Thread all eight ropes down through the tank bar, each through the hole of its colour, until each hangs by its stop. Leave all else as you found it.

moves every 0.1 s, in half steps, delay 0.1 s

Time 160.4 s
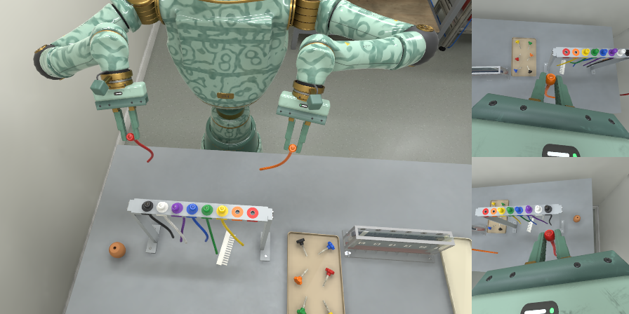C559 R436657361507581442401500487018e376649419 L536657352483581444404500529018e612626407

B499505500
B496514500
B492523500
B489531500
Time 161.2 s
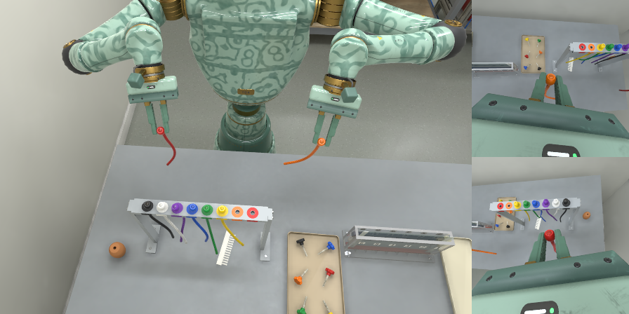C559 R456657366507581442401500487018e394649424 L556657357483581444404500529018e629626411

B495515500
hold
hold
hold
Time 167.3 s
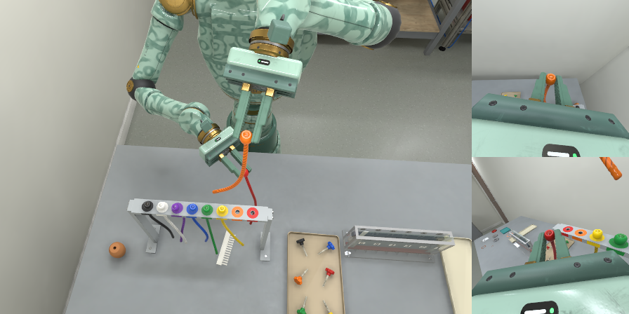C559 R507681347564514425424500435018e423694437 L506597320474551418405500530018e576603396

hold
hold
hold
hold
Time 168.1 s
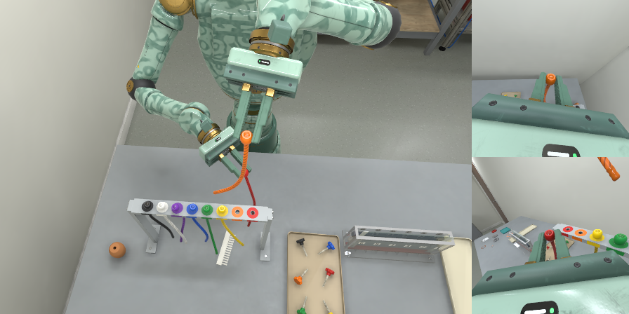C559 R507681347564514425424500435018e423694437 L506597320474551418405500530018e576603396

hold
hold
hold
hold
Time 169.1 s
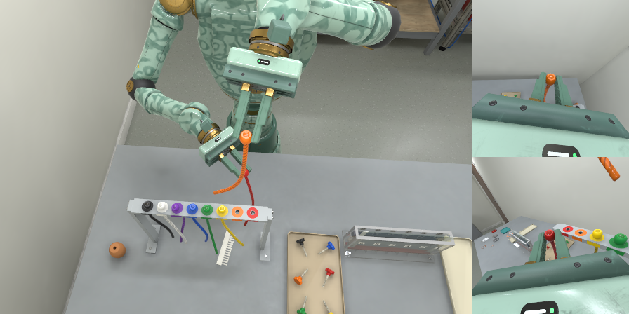C559 R507681347564514425424500435018e423694437 L506597320474551418405500530018e576603396

L504504501
L508508500
L511512500
L514518500
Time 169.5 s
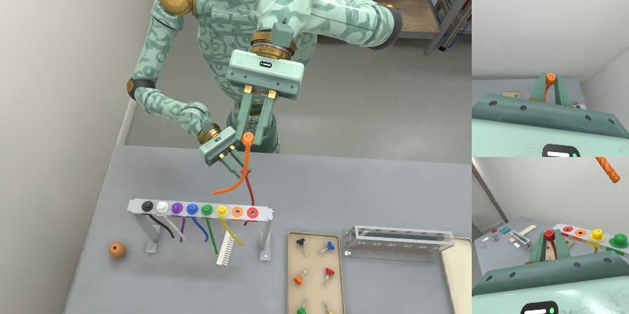C559 R507681347564514425424500435018e423694437 L507599319474551418405500530018e577604395

L518524498
L523530500
L525532500
L527534498e534512497
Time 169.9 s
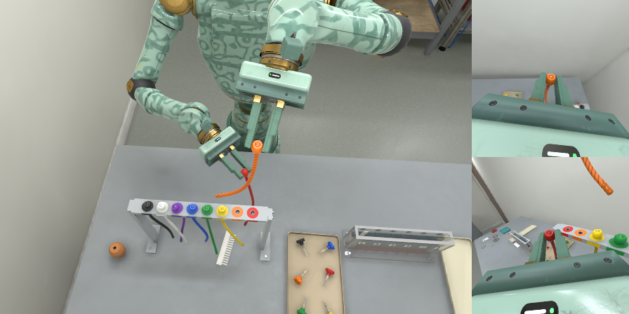C559 R507681347564514425424500435018e422694437 L511604319474551418405500530018e583607394

L527534498501500499500
L524530498
L518526498
L514520500
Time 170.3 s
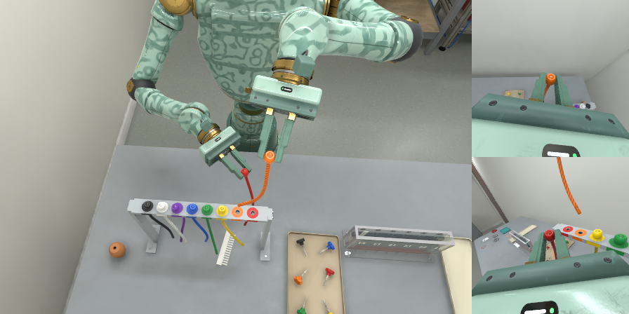C559 R507681347564514425424500435018e422694437 L517611318474552418405500530018e590610393

L513516501
L508510500
L506504500
L503502500
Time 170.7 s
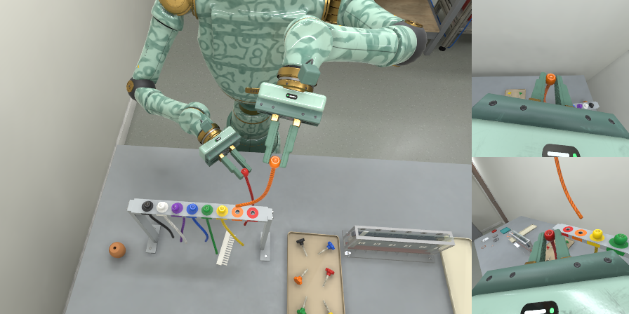C559 R507681347564514425424500435018e422694437 L519615318474552418405500530018e593613393

hold
hold
hold
L500504503
L500508506
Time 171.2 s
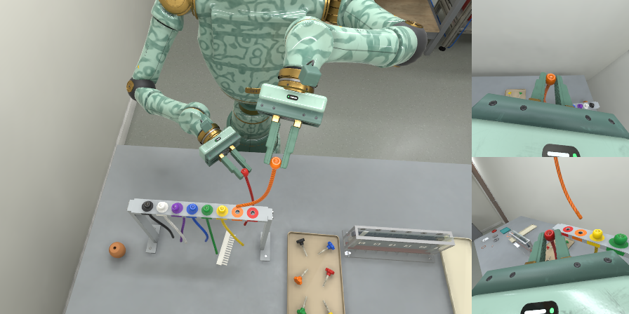C559 R507681347564514425424500435018e423694437 L519615318474552418405500530018e594613393

L502510507
L502510507
L500510506
L500510506
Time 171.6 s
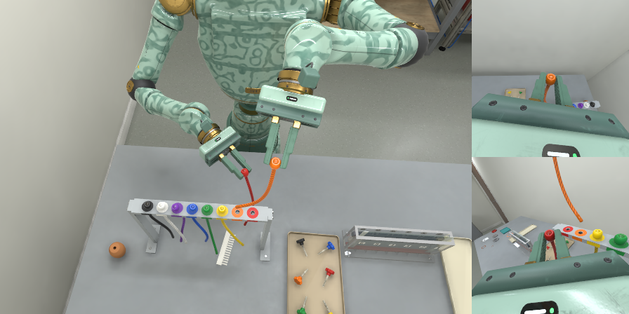C559 R507681347564514425424500435018e422694437 L519617319474552418405500530018e595614393

L501510504
L501510504
L501506501
L503502497
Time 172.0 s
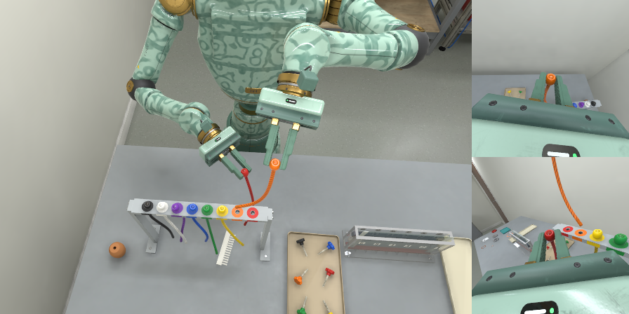C559 R507681347564514425424500435018e422694437 L519620320474552418405500530018e596615393

L501500496
L501500496
hold
hold
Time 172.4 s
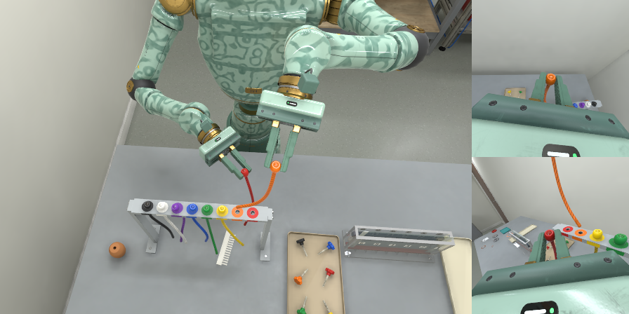C559 R507681347564514425424500435018e423694437 L520620319474552418405500530018e596616393

hold
hold
hold
hold
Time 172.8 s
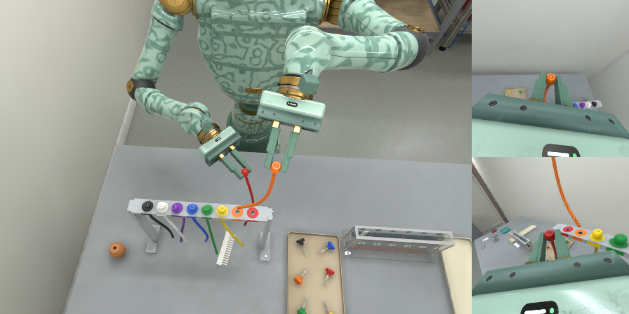C559 R507681347564514425424500435018e423694437 L520620319474552418405500530018e596616393

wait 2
L500504503
L499508501
L500512500
L500512500
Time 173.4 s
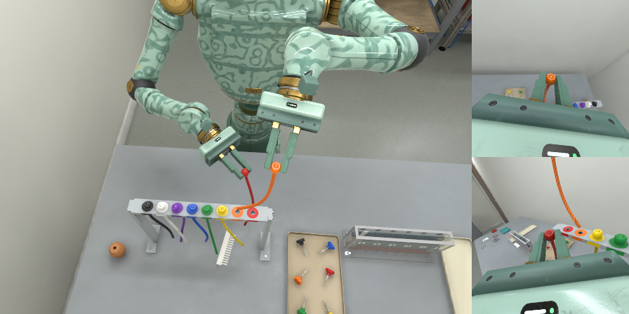C559 R507681347564514425424500435018e422694437 L520621319474552418405500530018e596616393

L500510500
L500508497
L500506497
L503504497
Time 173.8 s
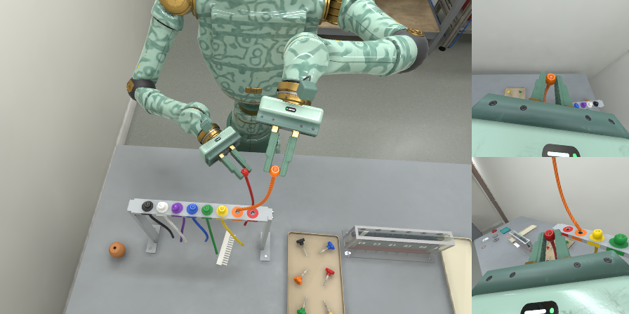C559 R507681347564514425424500435018e422694437 L520624318474552418405500530018e596617392

L503504497
L501504496
L501504496
L501504496
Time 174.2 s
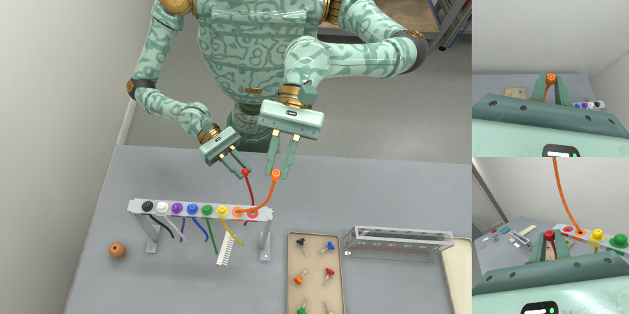C559 R507681347564514425424500435018e423694437 L520625317474552418405500530018e596618392

L503504497
L503504497
L501504499
L501504499
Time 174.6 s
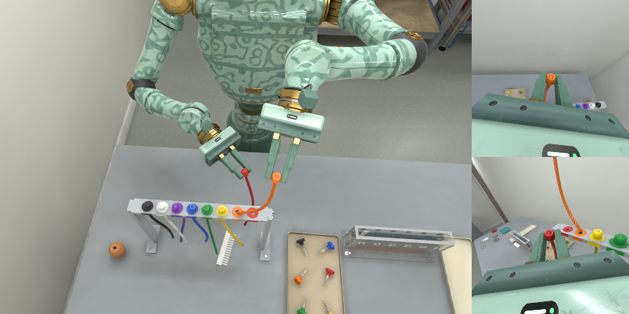C559 R507681347564514425424500435018e423694437 L521626316474552418405500530018e596619392

L499504501
L496506504
L493506504
L493504504
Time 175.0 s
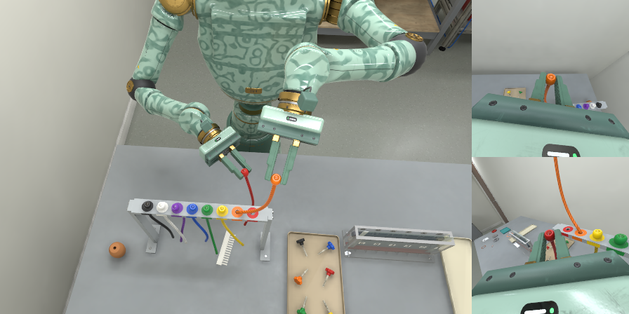C559 R507681347564514425424500435018e422694437 L520627316474552418405500530018e596620392

L485500507
L476494510
L468490513
L462490516
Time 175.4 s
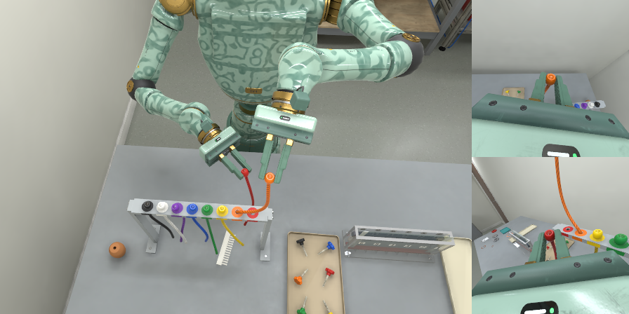C559 R507681347564514425424500435018e423694437 L517628317474552418405500530018e594619391

L458492518
L454494519
L449494521
L447496521
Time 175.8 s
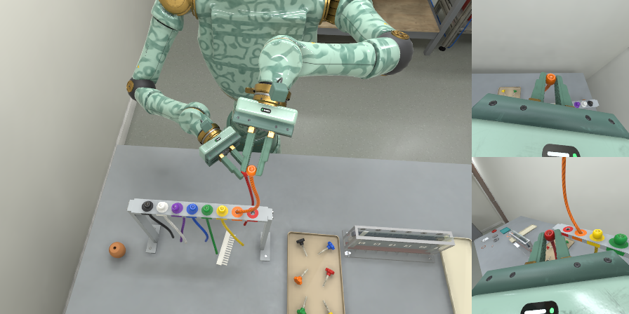C559 R507681347564514425424500435018e423694437 L508626321474552418405500530018e587617391

L447498521
L448500519
L449504521499500501500
L452506521
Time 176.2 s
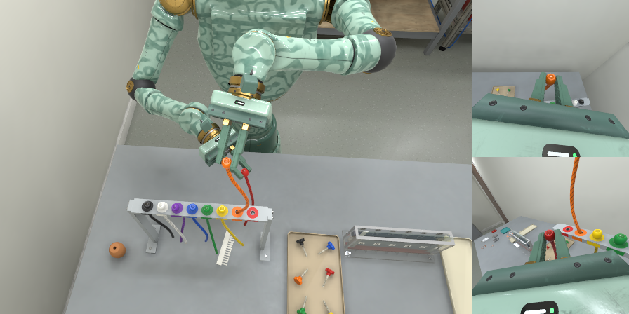C559 R507681347564514425424500435018e423694437 L496626325474552418405500530018e577616391

L457506519
L461504515
L466506515
L473506513
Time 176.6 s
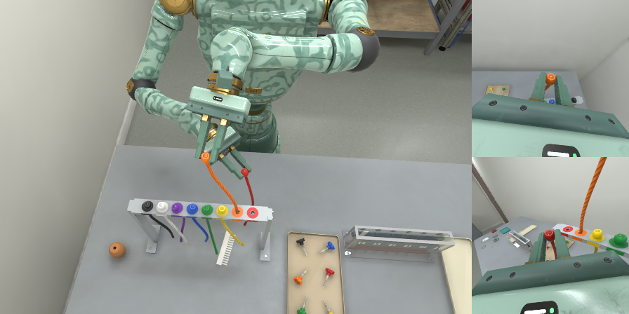C559 R507681347564514425424500435018e423694437 L486627328474551418405500530018e568616392

L487508507
L503512500
L513518496
L517522494
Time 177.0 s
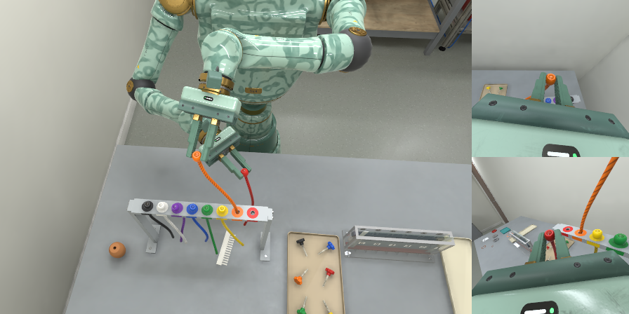C559 R507681347564514425424500435018e423694437 L483630330474551418405500530018e566617392

L517526494
L515526495
L514520497
L510514498
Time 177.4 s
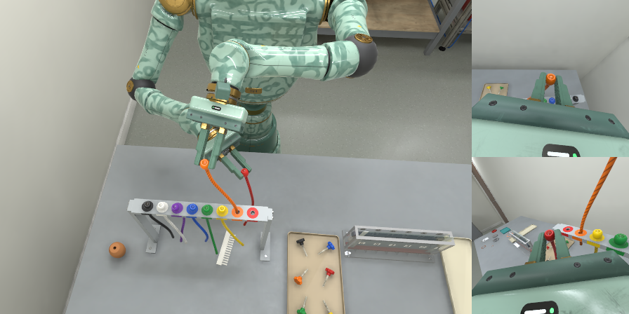C559 R507681347564514425424500435018e422694437 L487635328474551418405500530018e570620391

L506508500
hold
hold
hold
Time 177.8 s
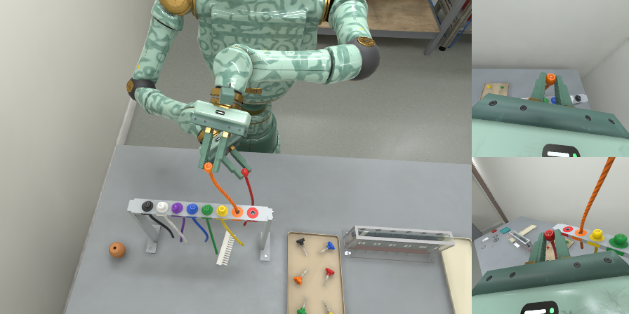C559 R507681347564514425424500435018e422694437 L488637328474551418405500530018e571621390

hold
R483496506501502501500 L503508500
R462492511503504503500 L507520498499500501500
R428486517507508504500 L513538498496498501500
R400478520510512504500 L518556498493498502500e525524494
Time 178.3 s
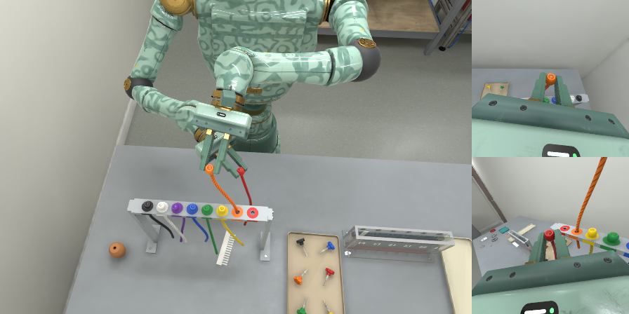C559 R503680348563516424423500436018e419693438 L489639327474551418405500530018e572622390

R386474523513514504500 L524572495492498503500e530538492
R389472523511516505500 L527582495492498503500
R401462519511516505500e436442535 L528586494492498503500
R414448514511516505500e448438522 L530584492489498503500
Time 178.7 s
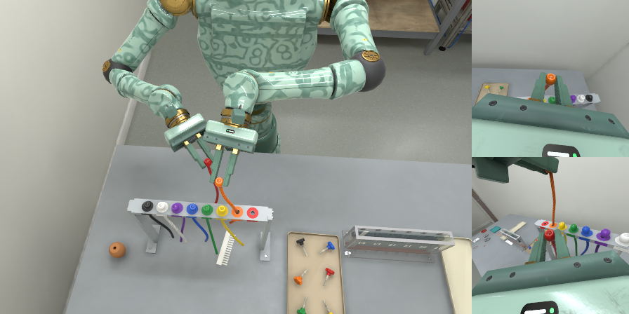C559 R480675353554524420417502445018e402682447 L493654327475546415404500529018e578631388

R431432506513516507500e459434502 L528584494489498503500
R445418500513516507500e473436482 L527582495492498503500
R463402498511516505500 L523574497493498502500
R477392498511518505500 L517566497494498503500
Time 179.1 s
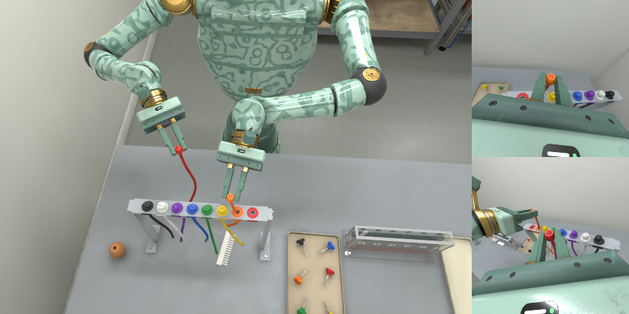C559 R463658355542535416410503456018e393665446 L500675325475538411404500527018e584645388

R484386496510518507500 L510556498
R487388493510516507500 L504546499
R484390482510516507500 L500530500
R482392469510516507500 L499516501500500500512
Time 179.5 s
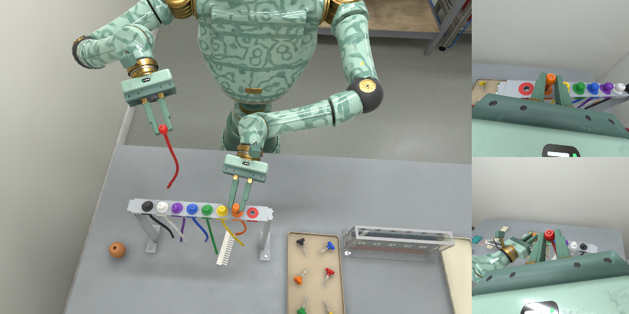C559 R460637354531542415406502467018e394654436 L502686324476536410403500526018e584651389

R479400452510518507500 L500508500
R478410442509518506500 L500502500
R485432452506512503500
R490458470503508503500
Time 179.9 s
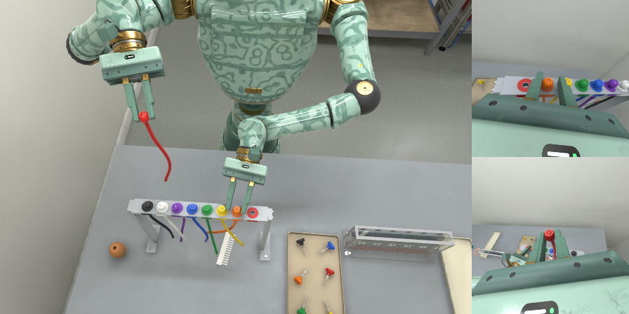C559 R456616344518550415402501479018e403637422 L501688324476536410403500526030e583652390

R493480487
hold
hold
hold
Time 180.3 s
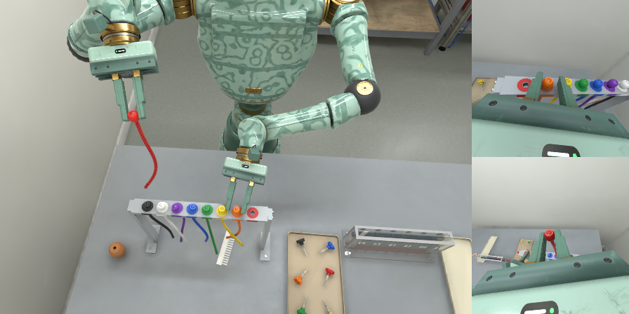C559 R454610340515551415402500483018e406632419 L501688324476536410403500526030e583652390

R500500500
hold
hold
hold
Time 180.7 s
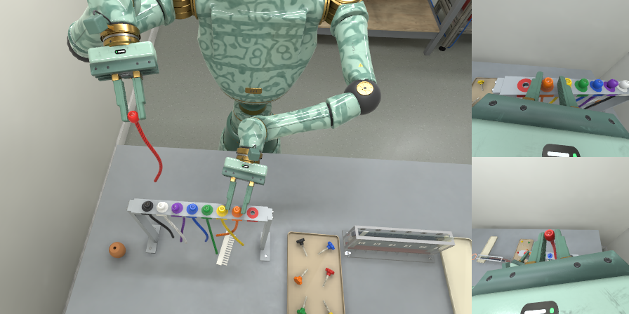C559 R454610340515551415402500483018e406632418 L501688324476536410403500526030e583652390

R510496498 L503496508
R521494493 L506494520499502499500
R539488485 L509490534496510501500
R559482476 L512484545493522504500
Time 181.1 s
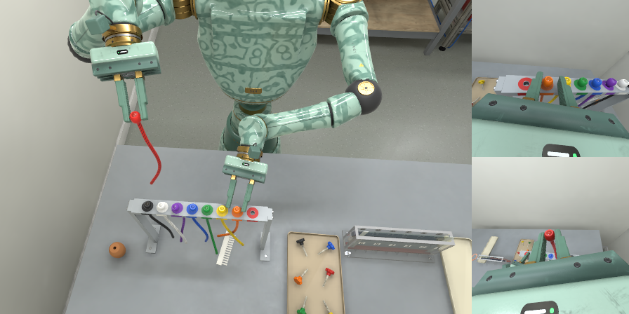C559 R456610339515551416402500482018e408632417 L502687326475536410404500527030e585652390

R581476467e567478454 L514478555489540509500
R598470461 L517474563483556512500e604478519
R605468460 L524474559482558513500e605482529
R605468460 L526474550482550513500e595492534
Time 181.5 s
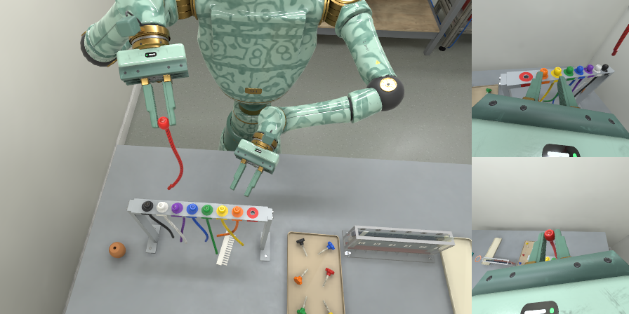C559 R472605332515552416402500482018e422626408 L504683337450526418414499552030e601650392

R594472463497502500500 L522484538486536509500
R581474467 L513490521492524506500
R569478472 L504494510
R559480476 L501498504499504501500
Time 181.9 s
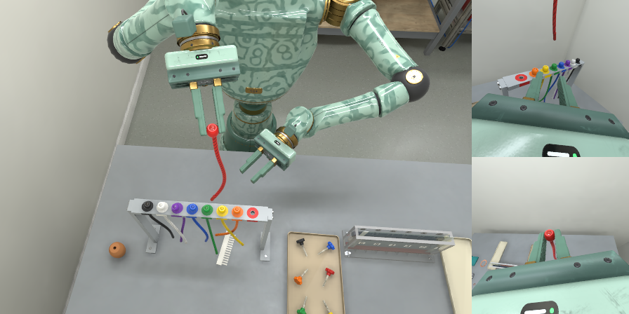C559 R493599323514552416401500483018e442618402 L509679345427515433432500573030e616649398

R548484482
R538486487
R524492490 L500498500
R513494496500500500500
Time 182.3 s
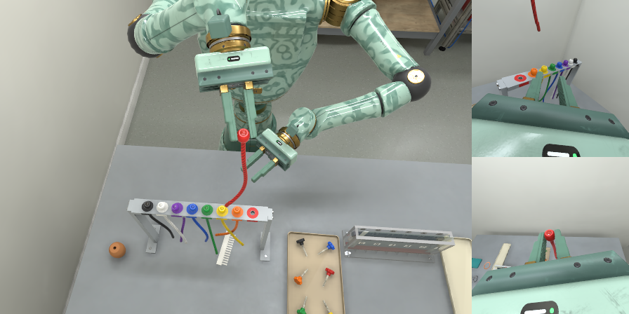C559 R504596319514552416401500483018e454613402 L509679346426514434433500575030e617650398

R506496500
R501498501
hold
hold
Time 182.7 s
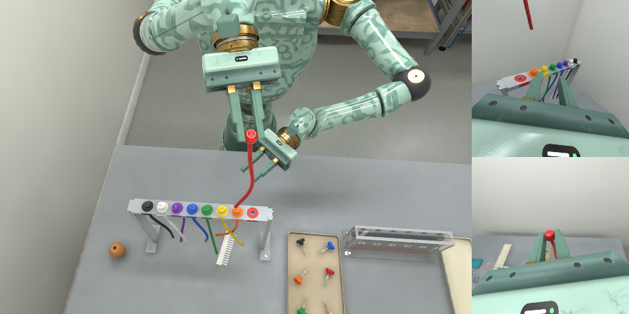C559 R506595318514552416401500483018e456612402 L509679346426514434433500575030e617650398

hold
hold
hold
hold
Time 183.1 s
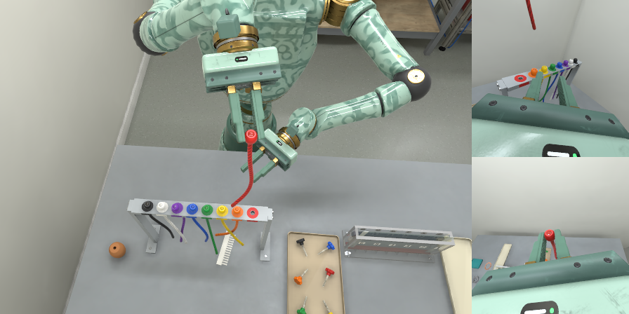C559 R506595318514552416401500483018e456612402 L509679346426514434433500575030e617650398

R501500501
R504504504
R507508507
R511512508
R516518510
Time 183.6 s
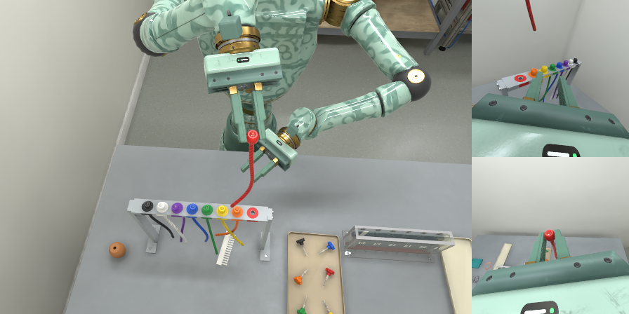C559 R507597319514552416401500483018e456613401 L509679346426514434433500575030e617650398

R519524512
R523528517
R527532518
R530534518
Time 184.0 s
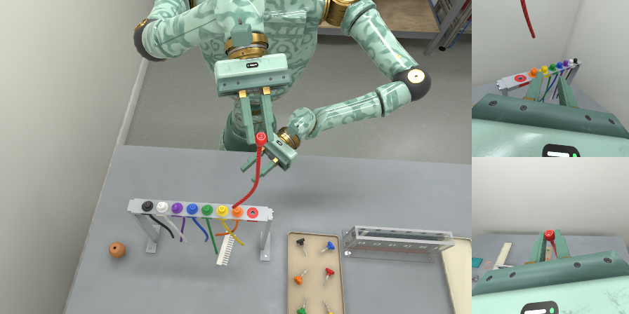C559 R511602321514551415401500483018e456616400 L509679346426514434433500575030e617650398

R527534518
R524528515
R521524512
R517520511
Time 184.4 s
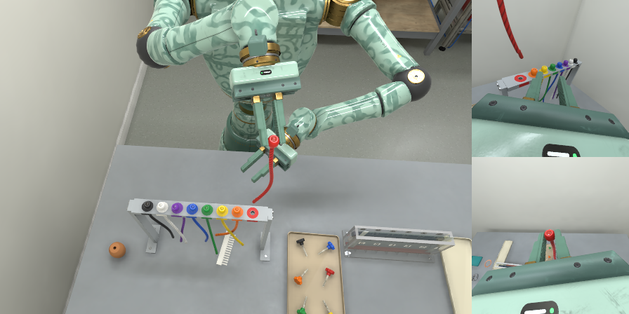C559 R517609324514551415401500483018e457620399 L509679346426514434433500575030e617650398

R514516511
R509510508
R504506504
hold
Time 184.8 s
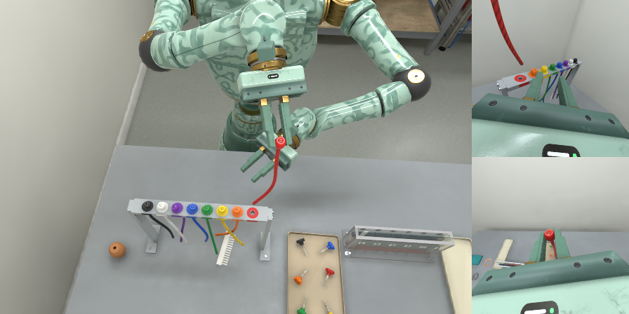C559 R520613326514552415401500484018e457622399 L509679346426514434433500575030e617650398

R501500501
hold
hold
hold
